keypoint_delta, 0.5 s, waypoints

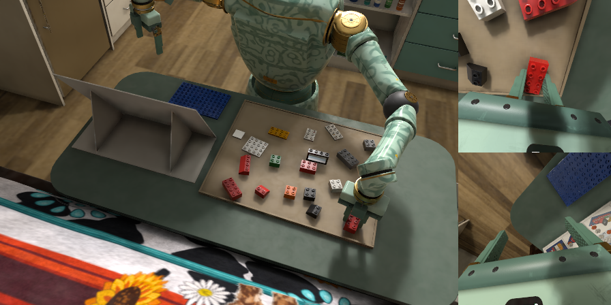R -251 774 1121, 0 100 0, 64 0 -77, 110. L 357 930 542, 1 100 -1, 87 -1 -49, 30. Base. Camera 957, 2 77 64, 100 -2 0

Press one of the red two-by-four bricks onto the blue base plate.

R500500500 L469433556472500510530499489 B500500500
